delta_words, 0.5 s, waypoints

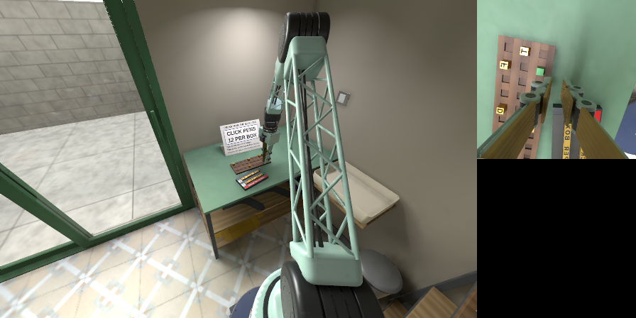R 195 732 877, 0 100 -2, 49 -2 -87, 19. Base. Camera 804, 0 64 77, 100 0 0

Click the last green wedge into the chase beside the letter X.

R right 8 down 10 away 43 tipaway 1 cw 2 B500500500
